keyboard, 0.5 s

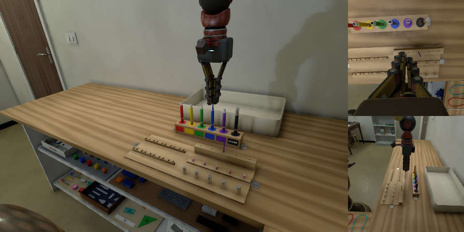R 113 228 583, 1 100 1, 85 0 -53, 2. Base. Camera 436, -3 44 90, 100 7 0

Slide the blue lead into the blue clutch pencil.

> d15 r46 w78 x2
